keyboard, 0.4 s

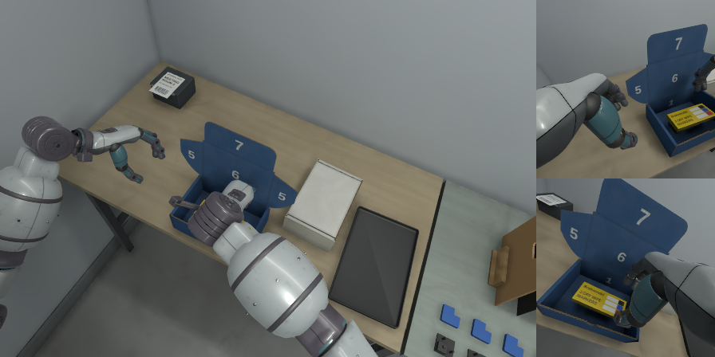R -29 840 431, -8 99 7, 49 -2 87, 66, tips 22 14 153, 30 101 155, 6 100 154. L -264 814 555, 41 90 -12, -48 10 -87, 67, tips 21 -15 153, 30 -102 155, 6 -102 155. Base. Camera 987, 7 84 54, 100 -8 0

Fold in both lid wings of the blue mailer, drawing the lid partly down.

R> d71 r14 s36 i8 e5 j10 x1 L> d2 r7 w19 k5 q9 l9 x11 thumb 0 -4 -1 index 0 4 0 middle 0 3 0
